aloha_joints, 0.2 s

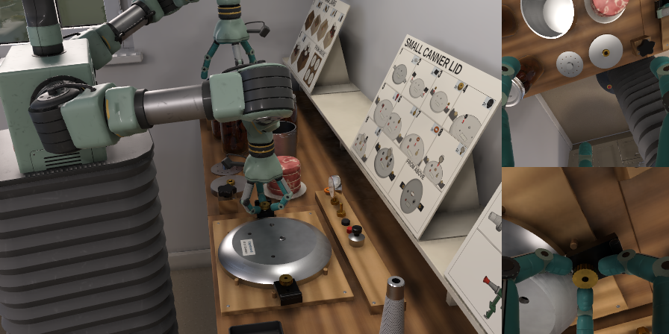R joints 100 24 -121 109 -111 72 -141, 449 -105 32, 1 0 -100, 91 41 1, 30, tips 0 -24 132, 20 12 132, -20 11 132. L joints 114 36 -91 103 -110 122 -63, 459 162 299, 0 0 -100, 0 -100 0, 142, tips 0 82 147, 71 -41 147, -71 -41 147. Torso joints 408. Base. Camera 129 -1177 673, 24 87 -43, 96 -29 -5
[1.983, 0.624, -1.583, 1.798, -1.925, 2.125, -1.103, 1.00, 0.000, 0.082, 0.147, 0.071, -0.041, 0.147, -0.071, -0.041, 0.147, 1.739, 0.426, -2.115, 1.911, -1.942, 1.262, -2.464, 0.21, 0.000, -0.024, 0.132, 0.020, 0.012, 0.132, -0.020, 0.011, 0.132, 0.408, 0.000, 0.000, 0.000]

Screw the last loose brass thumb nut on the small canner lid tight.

[1.983, 0.624, -1.583, 1.798, -1.925, 2.125, -1.103, 1.00, 0.000, 0.082, 0.147, 0.071, -0.041, 0.147, -0.071, -0.041, 0.147, 1.738, 0.426, -2.114, 1.910, -1.943, 1.262, -2.461, 0.15, 0.000, -0.019, 0.132, 0.016, 0.010, 0.132, -0.016, 0.009, 0.132, 0.408, 0.000, 0.000, 0.000]
